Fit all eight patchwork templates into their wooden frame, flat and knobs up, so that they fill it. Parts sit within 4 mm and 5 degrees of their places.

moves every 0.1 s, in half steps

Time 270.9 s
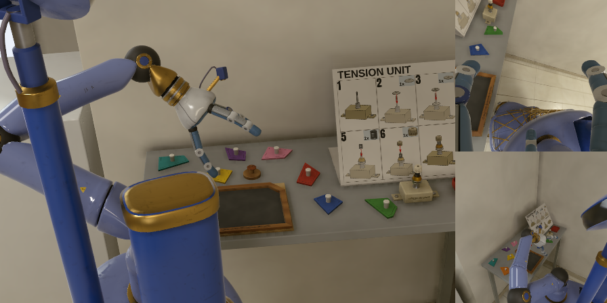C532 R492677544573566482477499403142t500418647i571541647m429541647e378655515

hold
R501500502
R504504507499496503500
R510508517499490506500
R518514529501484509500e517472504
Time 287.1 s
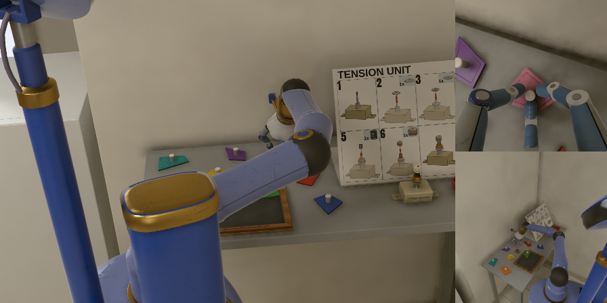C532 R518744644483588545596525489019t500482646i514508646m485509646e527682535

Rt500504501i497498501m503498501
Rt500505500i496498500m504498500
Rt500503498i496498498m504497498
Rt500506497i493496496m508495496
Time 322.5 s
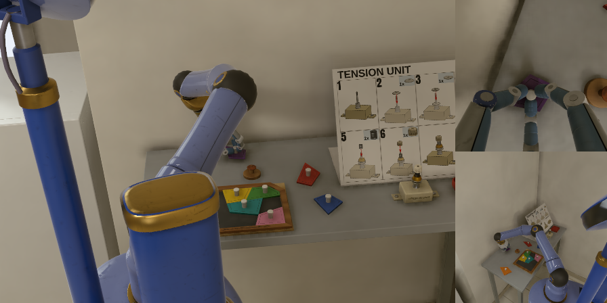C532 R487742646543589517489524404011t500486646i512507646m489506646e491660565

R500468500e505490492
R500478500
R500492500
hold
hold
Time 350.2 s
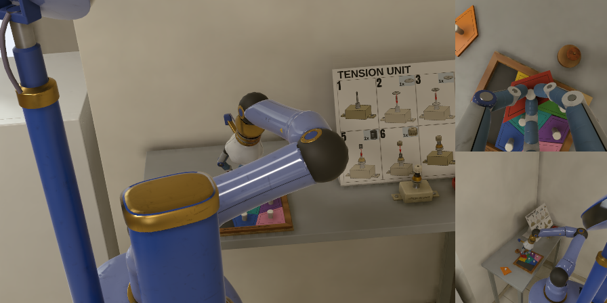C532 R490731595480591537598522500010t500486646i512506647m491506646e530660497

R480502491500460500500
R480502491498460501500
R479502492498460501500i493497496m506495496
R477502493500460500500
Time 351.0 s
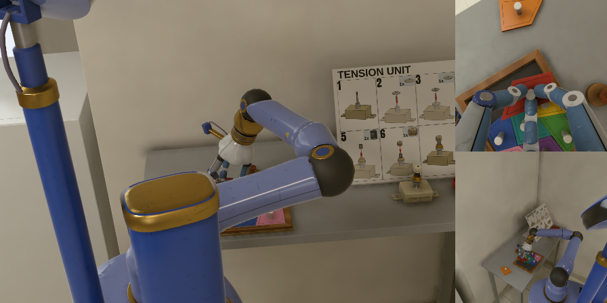C532 R481732591463591520582521553010t500486646i511506646m490506646e534673504

R479508492497462499500
R480512494497466499500
R483518496500472500500
R491524496500484500500
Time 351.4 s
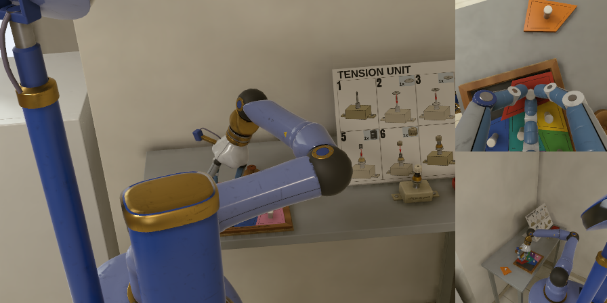C532 R476735590459591508563522574010t500486646i511506646m490506646e534677510

R499526498
R500518500
hold
hold
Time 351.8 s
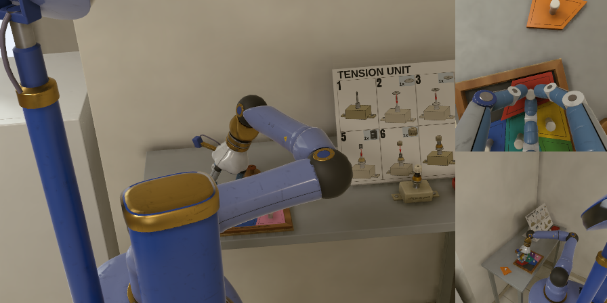C532 R476739589459591507562522575010t500486646i511506646m490506646e534678511

R500500500
hold
R500504500503502501500
R500506500504504502500
R500506500
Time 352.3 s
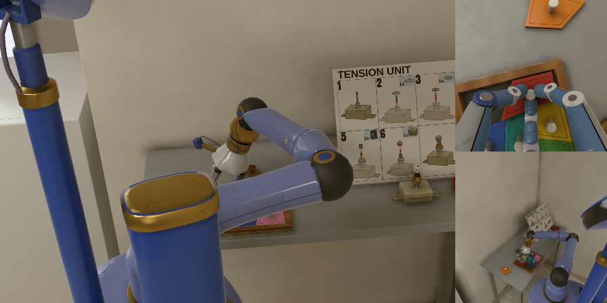C532 R476740589459591509563521575010t500486646i511506646m490506646e534679510

R500506500
R500506500
R500506500
R500504500
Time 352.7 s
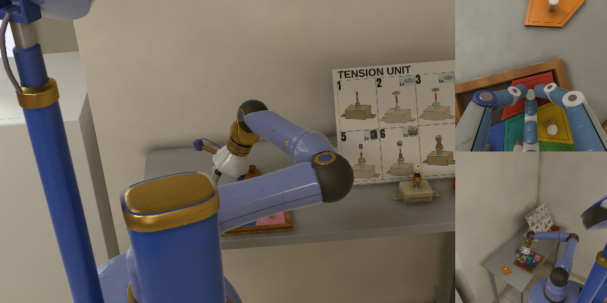C532 R476741589459591509563521575010t500486646i511506646m490506646e534680509

R500504500
R501502506
R500502512500498500500
R499502510
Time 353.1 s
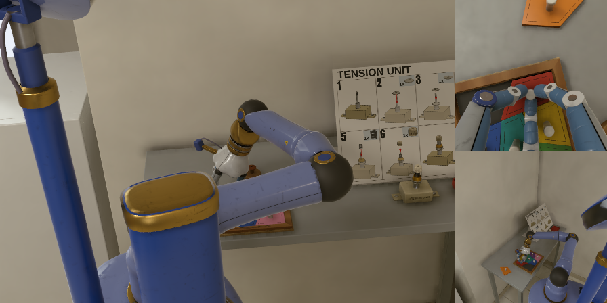C532 R476742591459591509562521575010t500486646i511506646m490506646e534680511

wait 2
Rt500504498i496497498m505497497
Rt500501499i499499499m502499499
Rt500499500i501500500m499500500
Rt500499500i501501500m499501500
Rt500498500i501501500m498501500
Rt500498500i502501500m498501500
Rt500497500i503502500m497502500
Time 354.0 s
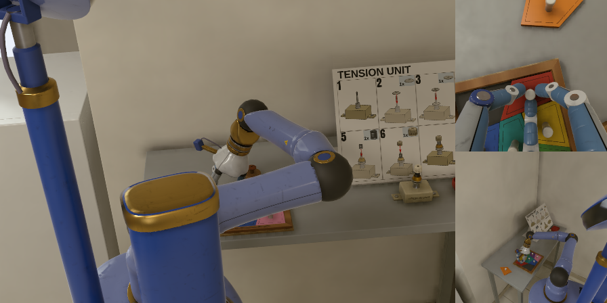C532 R476742591459591509562521575016t500482646i514508646m487507646e534681511

Rt500499500m496502500
Rm497502500
Ri501501500
R500498500
R500490500m498502501
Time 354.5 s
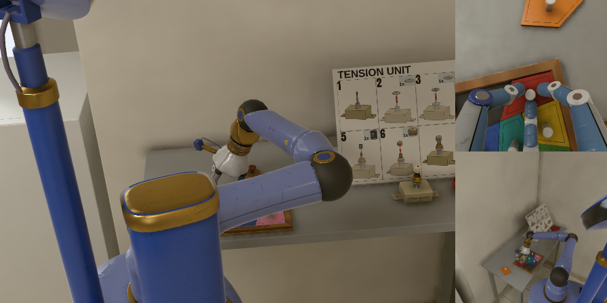C532 R476742591459591509562521575020t500481646i516509646m485509646e534680511

R498476501t500497500i503502500m496503500
R490456504500506500500t500495500i504502500m495503500
R481444507500514500500i504502500m497502500
R469450510501526502500
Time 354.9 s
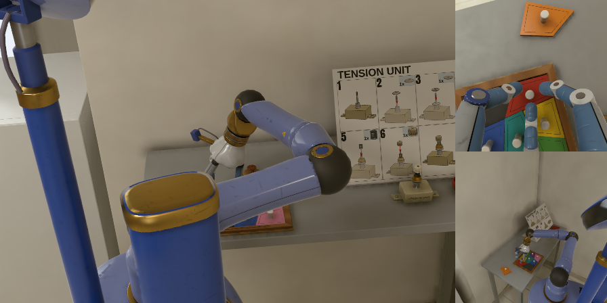C532 R474734592459591511566521572029t500477646i519511646m480512646e533675511

R460464515501534502500
R454476517501536502500
R452484518501536502500e488466515
R454492517501536502500
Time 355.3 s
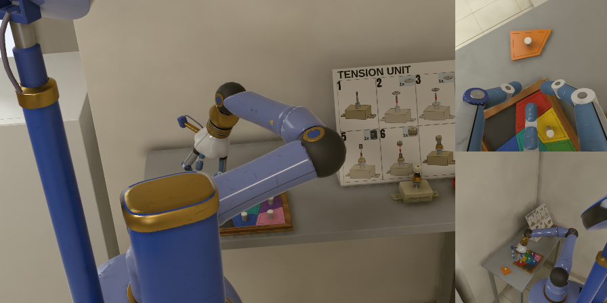C532 R465728596463590521582521554031t500477646i520512646m480512646e531667513

R454498517501538502500
R454502517501538502500
R454504517501538502500
R456506516501538502500
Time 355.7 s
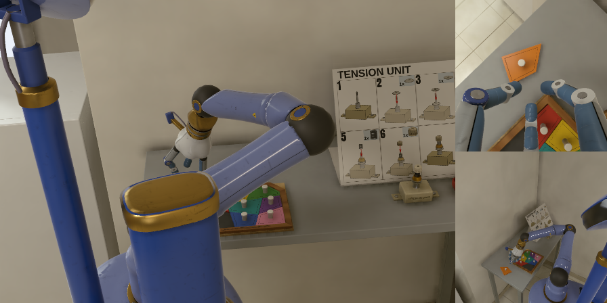C532 R455728600469590530593522530031t500477646i520512646m480512646e525657519

R456510516501536502500
R453514515503536501500
R454518517503536501500
R463520513501530502500
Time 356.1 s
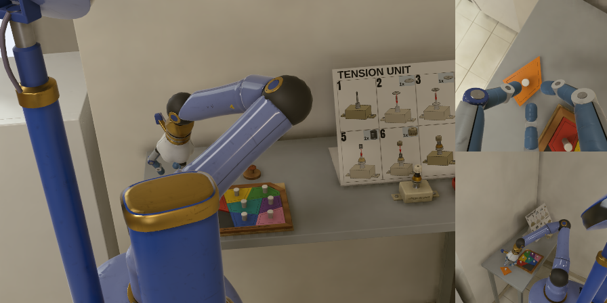C532 R447731603476590537597522508031t500477646i520512646m480512646e515645528

R476520510501522502500
R489514505
R496506500
hold
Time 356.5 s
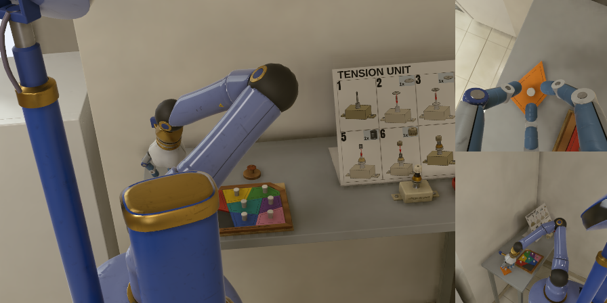C532 R442734605480589541597523495031t500477646i520512646m480512646e511643532

hold
R500516500499500498500
R500530500
R500536500
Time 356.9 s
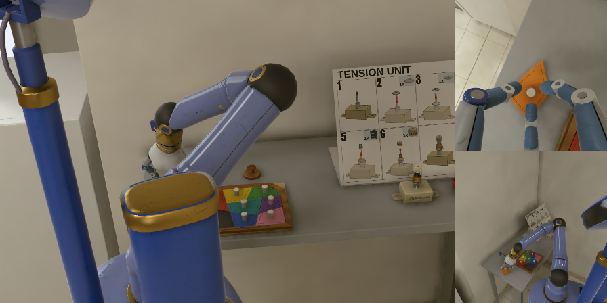C532 R442737605481590540597523495031t500477646i520512646m480512646e510643534

R500532500t500502500i498499500m502499500
R500524500t500503499i496498499m503498499
R500514500t500501500i498499500m501499500
Rt500502500i497499499m503498499
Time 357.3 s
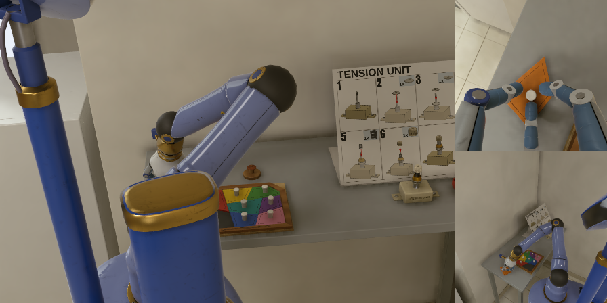C532 R442742605481590540597523495026t500479646i518510646m482511646e510646537

R500502500t500505498i494497497m506496497
Rt500503501i498499501m502499501
Rt500503501i499499501m502499501
Rt500502501i499499502
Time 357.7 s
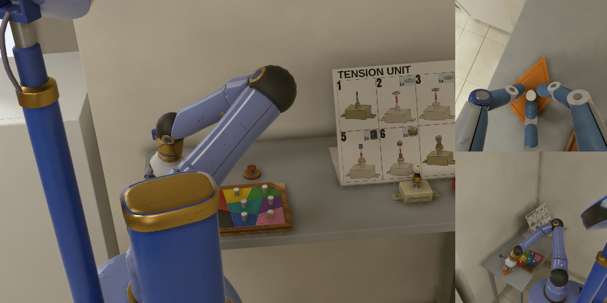C532 R442743605481590540597523495019t500482646i515509646m485509646e510646537

Rt500505500i497498500m503498500
Rt500505500i496498500m504498500
Rt500501499i498499499m502499499
Rt500504498i494496497m505497497
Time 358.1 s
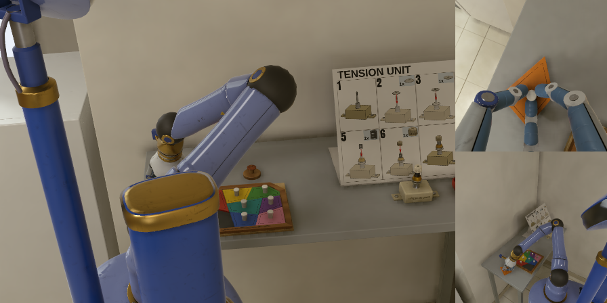C532 R442743605481590540597523495013t500486647i513507647m488507646e510646537

Ri493496496m506496496
Rm506497497
R500494500t500504498
R500486500i495497498
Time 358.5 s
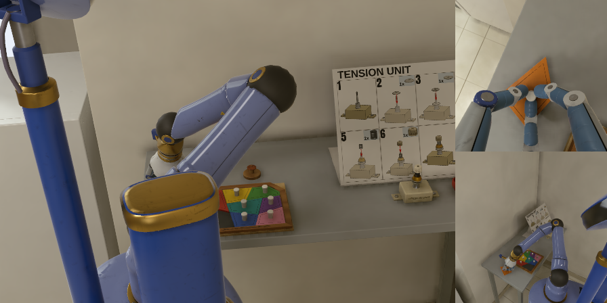C532 R442743605481590540597523495011t500487646i512507646m488506645e510645537

R500476500e501490486
R500470500m505497498e501490483
R500478500
hold
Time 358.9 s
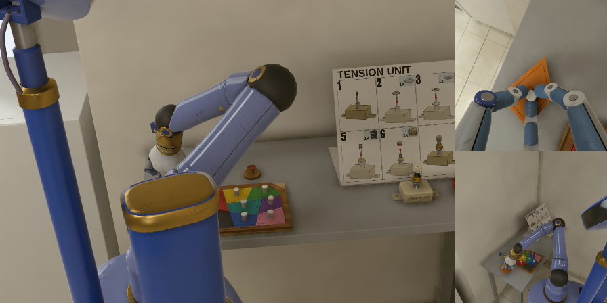C532 R442738605481590540597523495011t500487646i512507646m488507646e510643534

R500498500
hold
R502498496
R516486483500494500500
